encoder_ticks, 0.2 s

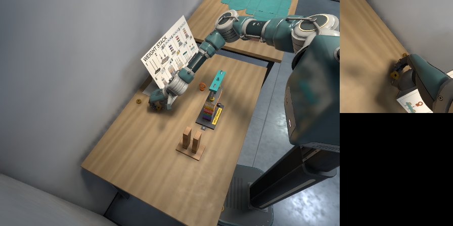R joints 60 47 -101 90 21 -47 81, 557 -214 24, -1 -8 -100, 100 -4 0, 20, tips 15 29 124, 24 64 125, 6 65 125, -10 41 58, -21 41 53. Torso joints 765. Base. Camera 338 371 868, 15 -55 -82, -98 -21 -4
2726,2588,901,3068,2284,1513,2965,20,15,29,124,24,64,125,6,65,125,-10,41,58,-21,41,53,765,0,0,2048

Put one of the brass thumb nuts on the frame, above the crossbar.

2760,2617,907,3124,2321,1490,2924,5,16,38,122,23,60,124,6,61,123,-10,42,56,-21,41,52,765,0,0,2048
